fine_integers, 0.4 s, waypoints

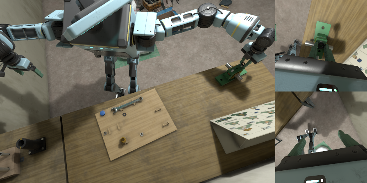R 353 -356 247, 0 0 -100, 0 -100 0, 110. L 68 831 123, 0 0 -100, 82 58 0, 23. Base. Camera 705 358 973, -40 -14 -91, -16 98 -8
35289,-35569,24731,-31406,30,-75,11000,6785,83146,12271,14408,27887,63,2251,0,0,0

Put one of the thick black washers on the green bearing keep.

35328,-35487,24773,-31410,29,4,11000,6772,83150,11567,14530,27787,123,1660,0,20,3
